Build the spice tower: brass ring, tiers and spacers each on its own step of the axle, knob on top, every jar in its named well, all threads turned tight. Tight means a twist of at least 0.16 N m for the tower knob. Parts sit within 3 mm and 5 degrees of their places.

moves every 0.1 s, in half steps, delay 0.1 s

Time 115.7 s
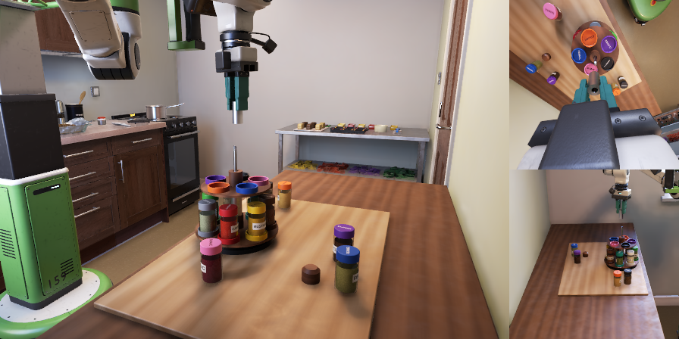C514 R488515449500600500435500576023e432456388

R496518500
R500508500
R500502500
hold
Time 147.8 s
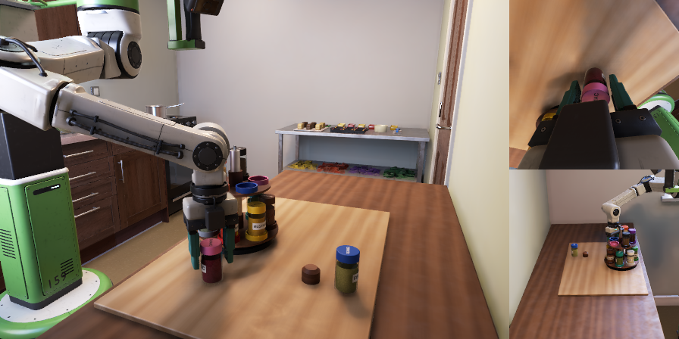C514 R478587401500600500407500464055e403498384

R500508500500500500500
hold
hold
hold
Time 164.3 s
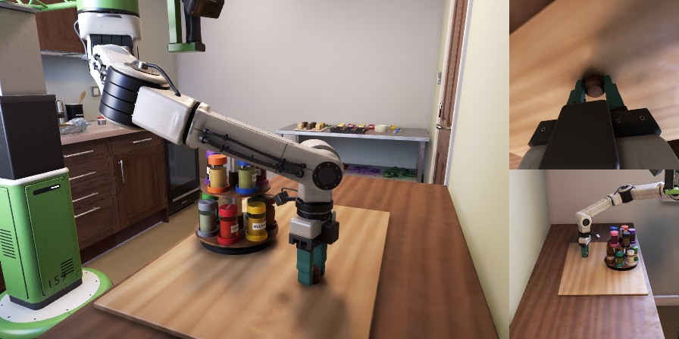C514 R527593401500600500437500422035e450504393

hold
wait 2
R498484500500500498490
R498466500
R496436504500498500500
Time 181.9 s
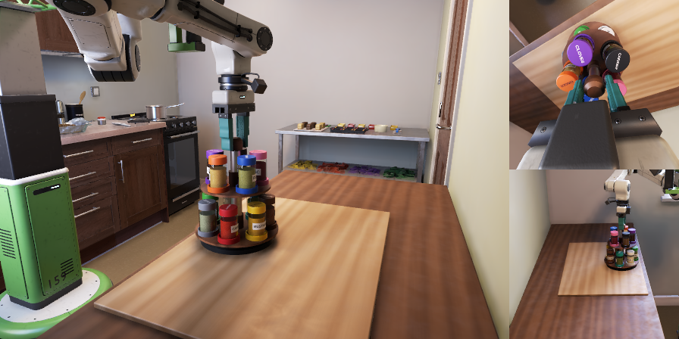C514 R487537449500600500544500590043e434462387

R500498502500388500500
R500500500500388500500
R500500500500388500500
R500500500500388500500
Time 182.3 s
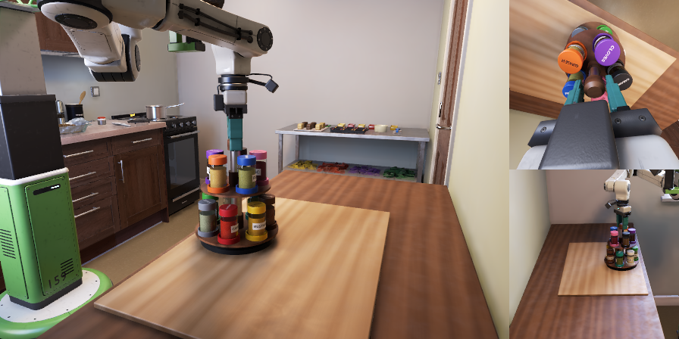C514 R487537449500600500464500593043e435467387

R500498500500386500500
R498498500500386500500
R498500500500388500500
R500500502500388500500
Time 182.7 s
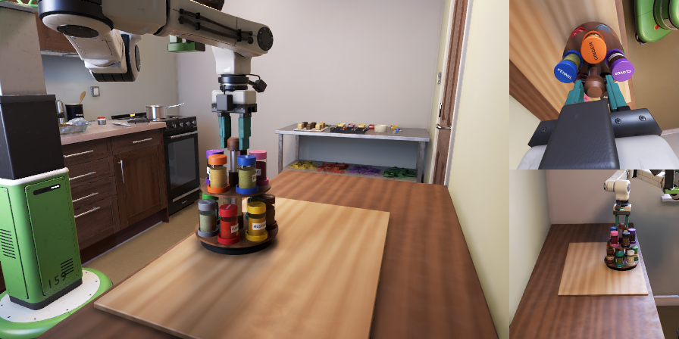C514 R487536449500600500407500536043e434470386

R500500500500388500500
R500500500500388500500
R500498500500388500500
R500498502500386500500
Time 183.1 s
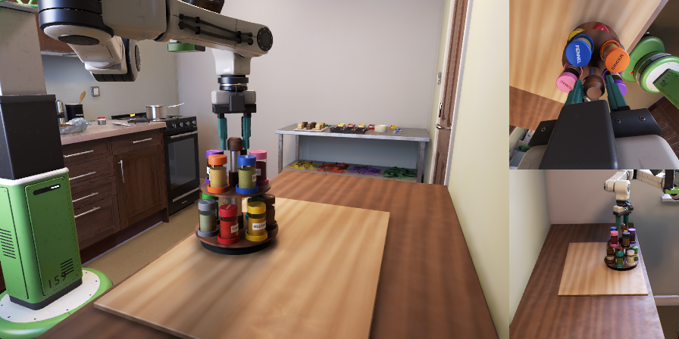C514 R487537449500600500415500447043e435473386

R498500500500386500500
R498500500500388500500
R500500500500388500500
R500500500500388500500
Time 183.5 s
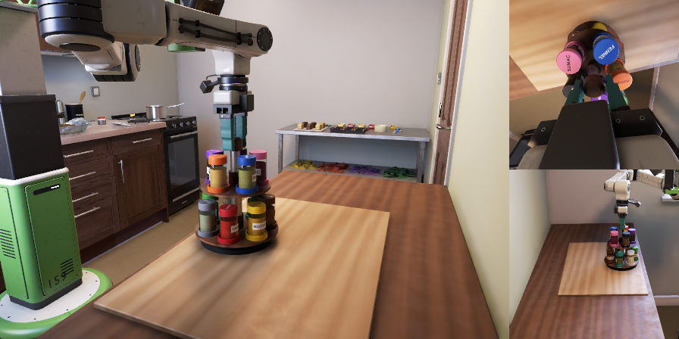C514 R487537449500600500472500404043e434475385

R500500500500392500500
R500498500500410500500
R500498500500434500485
R500500500500464500500
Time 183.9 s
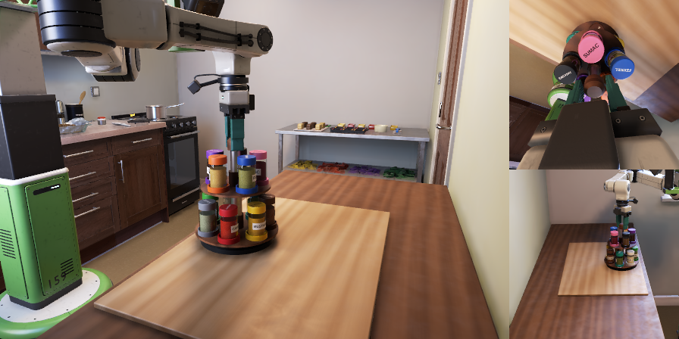C514 R487536449500600500546500411043e435477385

R500500500500486500500
hold
hold
hold
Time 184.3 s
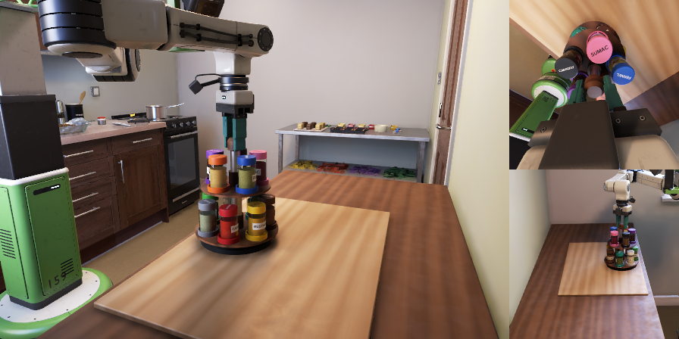C514 R487537449500600500552500414035e435477385

R500500500500524500500
R500500500500550500500
R500500500500580500490
R500500500500600500500e496498498
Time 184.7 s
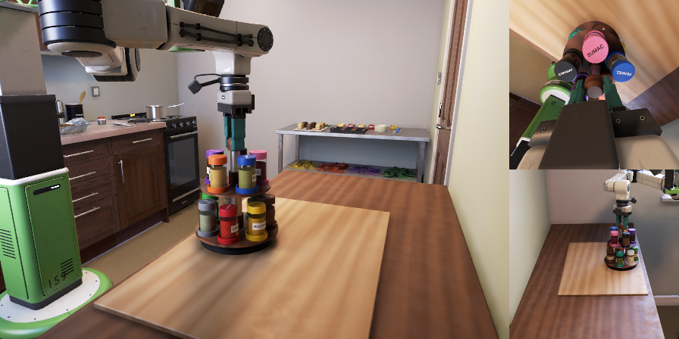C514 R487537449500600500529500404035e435476385

R500500500500610500500
R500500500500612500500
R500500500500614500500
R500500500500614500500
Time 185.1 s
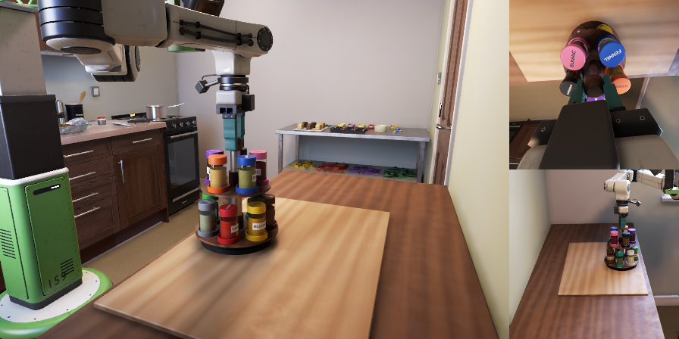C514 R487537449500600500451500413034e434474385

R500500500500614500500
R500500500500612500500
R500500500500612500500
R500500500500614500500
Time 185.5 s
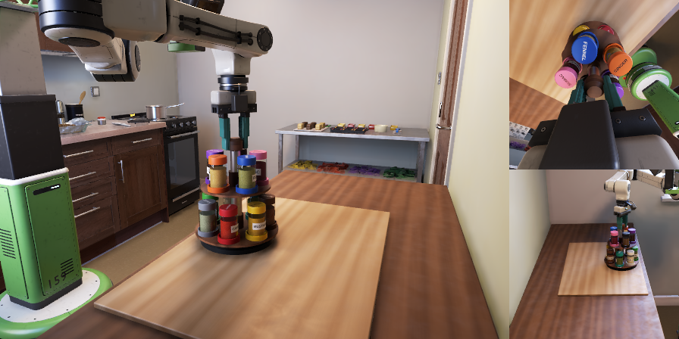C514 R487537449500600500401500487034e435471386

R500500500500614500500
R498500498500612500500
R498500498500612500500
R498500500500614500500
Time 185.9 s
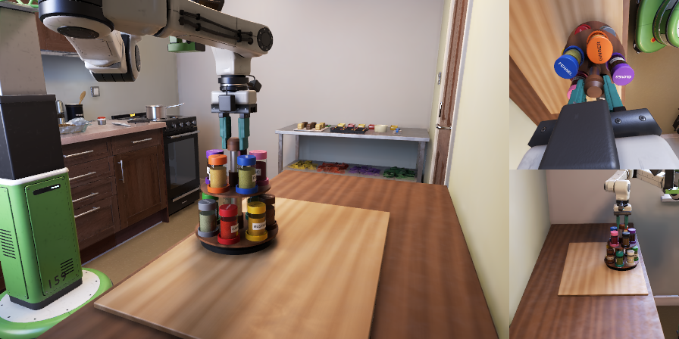C514 R488537449500600500417500556034e435468386

R498500500500614500500e500492502
R498500500500612500500
R498500500500612500500
R498500500500614500500
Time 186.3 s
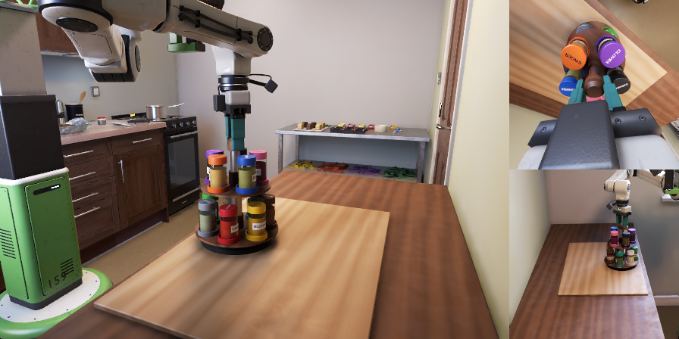C514 R488537449500600500486500599034e435465387

R498500500500614500500
R498500500500614500500
R498500500500612500500
R498500500500612500500
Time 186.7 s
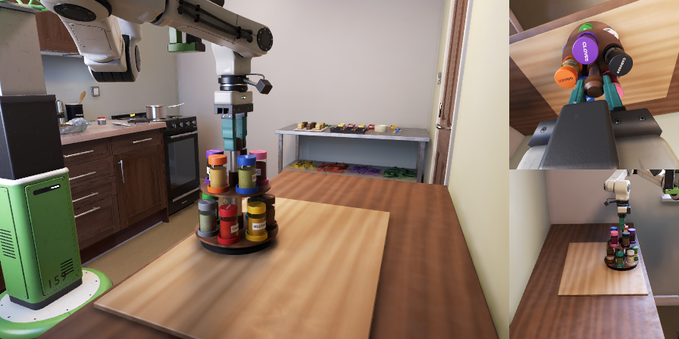C514 R488537449500600500564500576034e435461388

R498500500500614500500
R498500500500614500500
R498500500500612500500
R498500500500608500500
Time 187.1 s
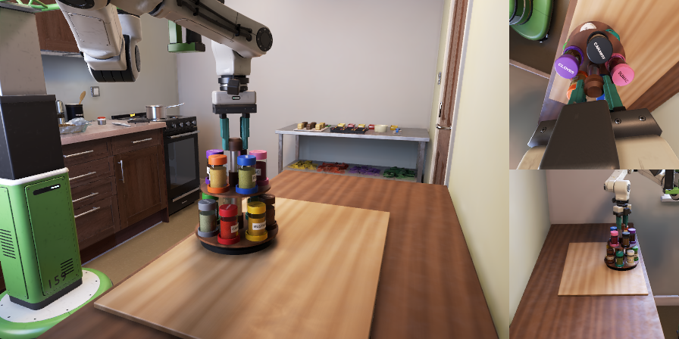C514 R487537449500600500600500504034e435456389

R498500500500590500500e500488504
R498500500500566500510
R500500500500536500508
hold
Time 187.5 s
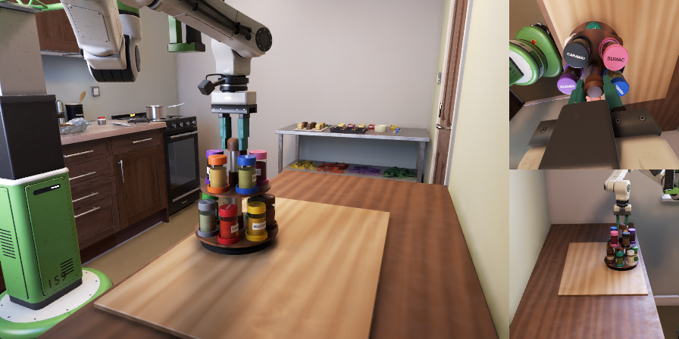C514 R487537449500600500585500448034e435453390

hold
hold
hold
hold
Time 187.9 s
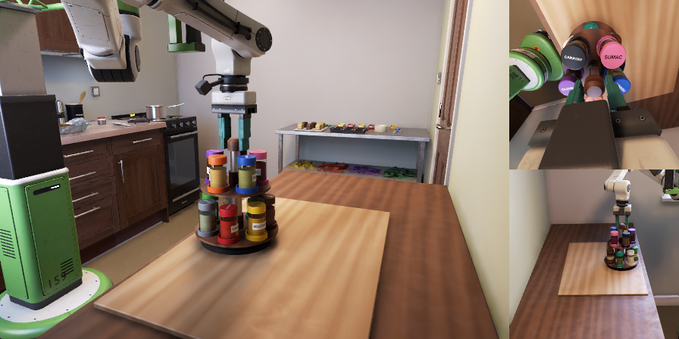C514 R487537449500600500584500446042e435453390

hold
R500498500500478500500
R500498500500454500500
R500500500500426500500
R500500500500406500500
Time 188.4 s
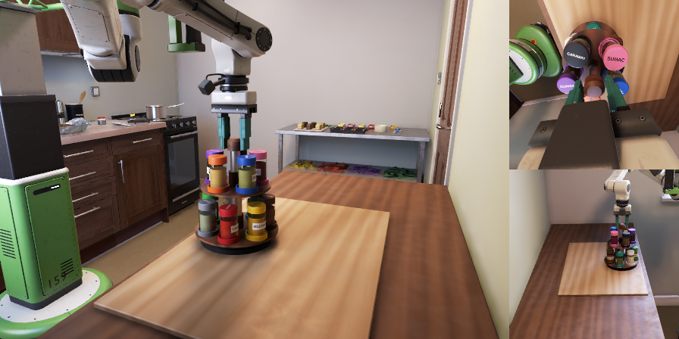C514 R487537449500600500594500467042e435455390

R500500500500396500500
R498500500500394500500
R500500500500394500500
R500498502500394500500
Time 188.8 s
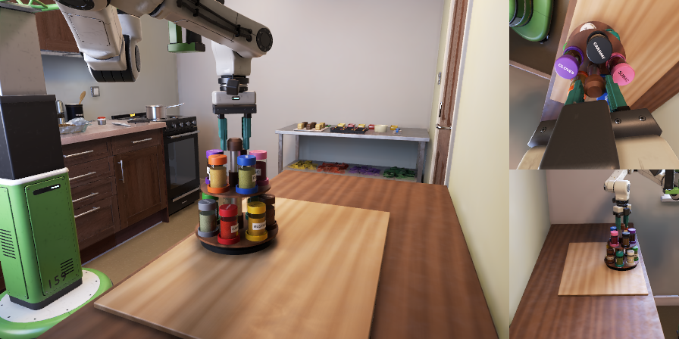C514 R487537449500600500591500541042e435460388

R500498502500394500500
R500500500500394500500
R500500500500394500500
R500500500500394498500
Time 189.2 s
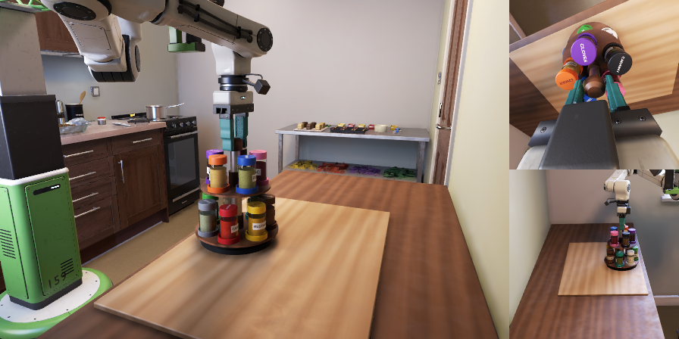C514 R487537449500600500526500596042e435463387

R500500500500394498500
R500500500500396500500
R500498502500394500500
R500498502500398500500
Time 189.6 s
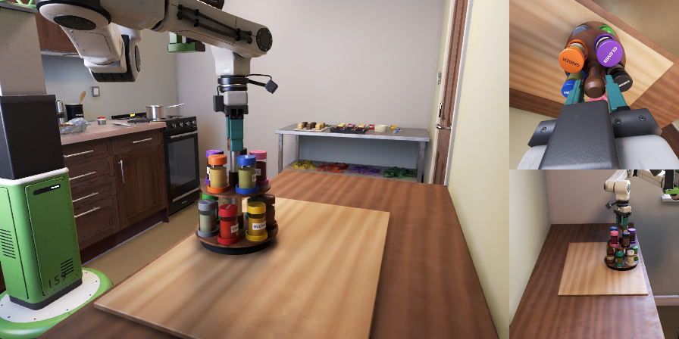C514 R487537449500600500460500592042e434467386

R500500500500416500500
R500500500500438500485
R498500500500466500500
R498500500500488500500
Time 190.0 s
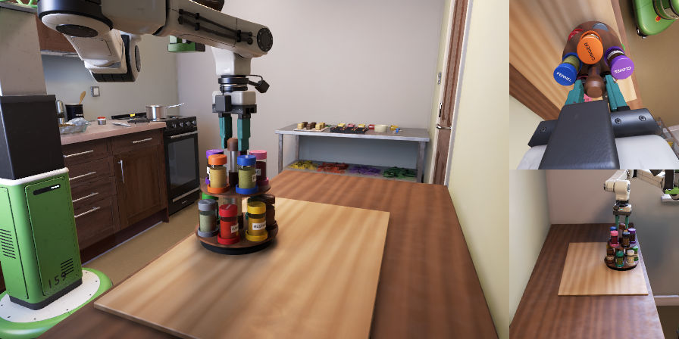C514 R487537449500600500418500557042e434469386

hold
hold
hold
R500500500500522500500
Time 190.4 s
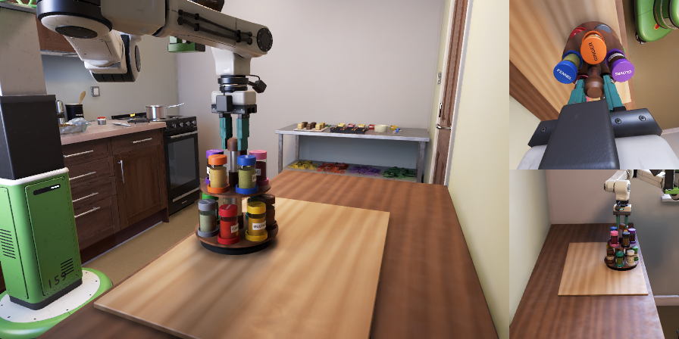C514 R487537449500600500416500555035e434469386

R500500500500550500500
R500500500500580500490
R500500500500600500500e502490502
R500500500500610500500
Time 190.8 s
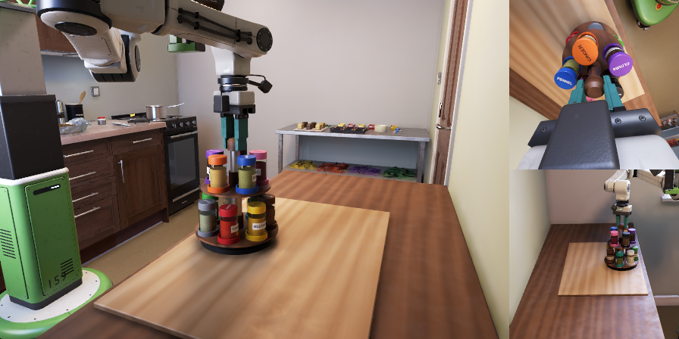C514 R487537449500600500447500585035e434467386

R500500500500612500500
R500500500500612500500
R500500500500614500500
R500500500500614500500
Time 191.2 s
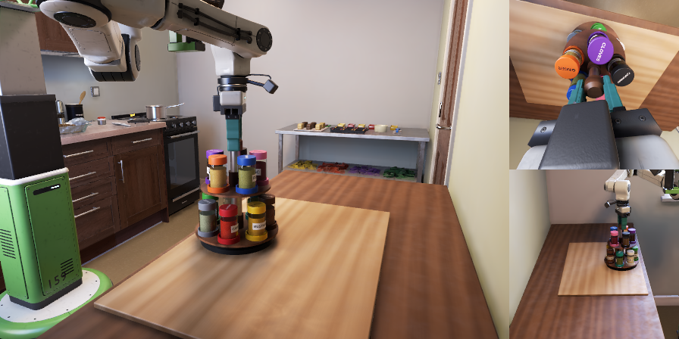C514 R487537449500600500536500593034e435463387

R500500500500608500500
R500500498500582500500
R500500498502554500500
R500500498500528500500
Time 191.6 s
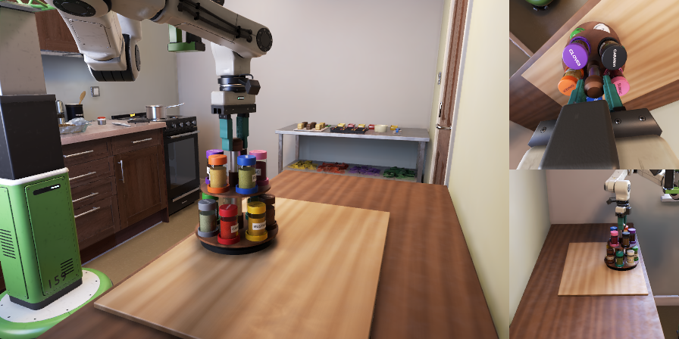C514 R487537449500600500580500559035e435460388

hold
hold
R498500500500502500515
hold
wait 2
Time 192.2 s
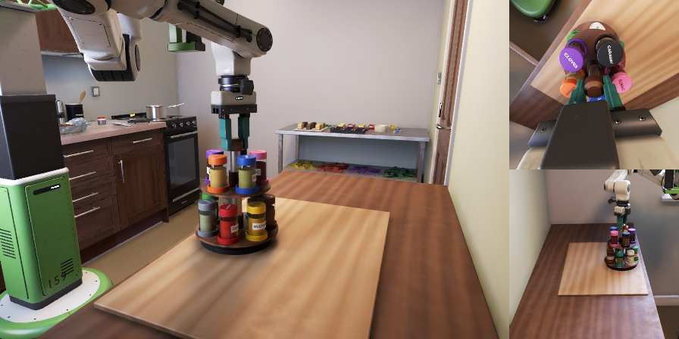C514 R487537449500600500584500554035e435460388

hold
hold
hold
hold
R500486500
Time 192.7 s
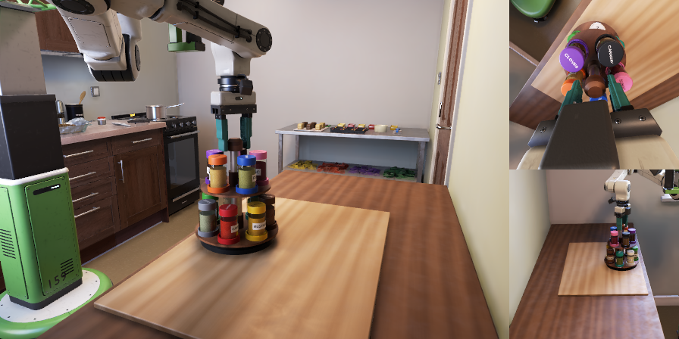C514 R487537449500600500585500553050e435460388

R500468500
R502444496
R507424491
R517414478
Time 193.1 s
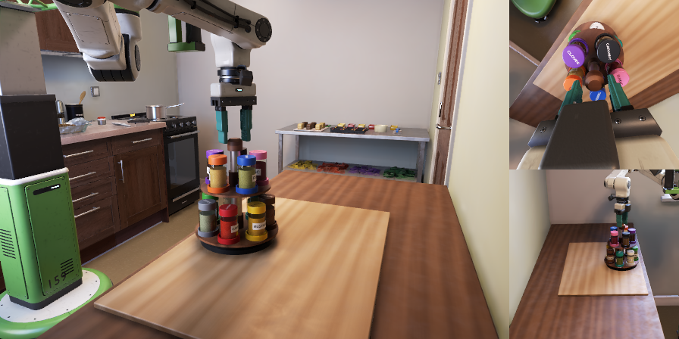C514 R488528448500600500585500553050e432454389

R529416461500500500538e480488500
R540428446e488502497
R548442435e494500499
R553454426
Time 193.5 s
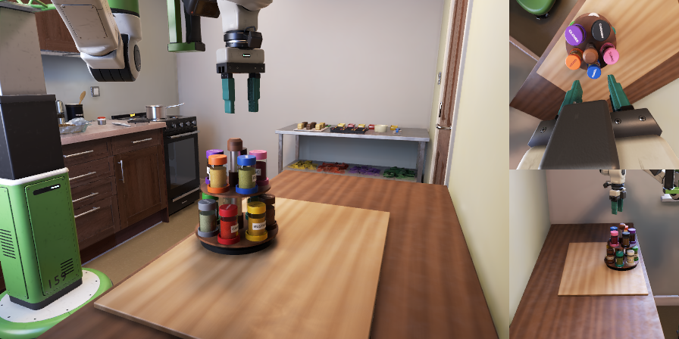C514 R496510437500600500585500553050e429451389

R555464422
R558480420
R555498424
R545524439
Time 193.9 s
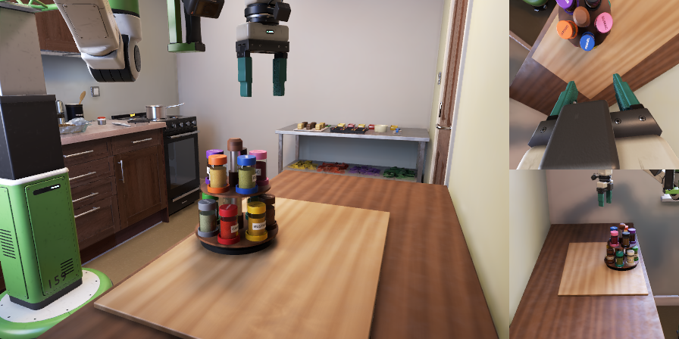C514 R508506421500600500585500553082e431452390

R531544457
R517546478
R507536493
R500518498
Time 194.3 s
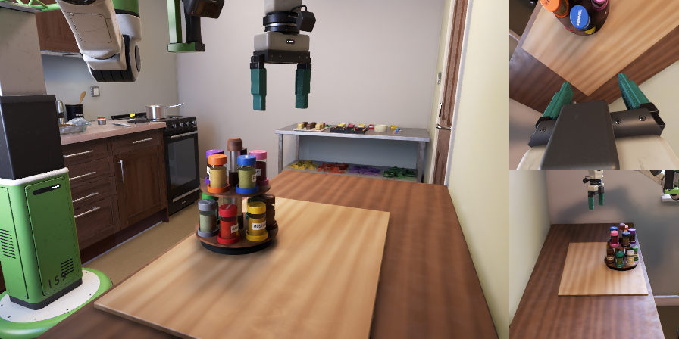C514 R512513415500600500585500553088e434457389

R500506500
hold
hold
hold
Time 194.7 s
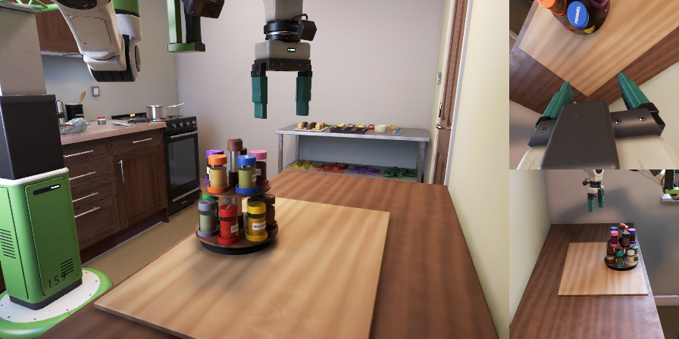C514 R513515415500600500585500553088e434458388

hold
hold
hold
hold
